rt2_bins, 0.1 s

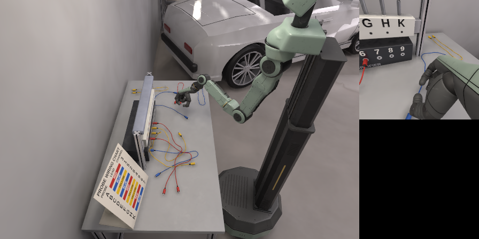R 585 -182 905, 10 42 -90, 89 -45 -11, 12, tips 22 34 129, 23 79 131, 8 52 89, -13 49 79. Base. Camera 274 1068 1977, 19 -71 -68, -97 -24 -1

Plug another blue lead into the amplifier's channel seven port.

0 128 126 125 131 127 150 227 128 128 128 128 128 128 128 128 128 128 128 128 128 128 128
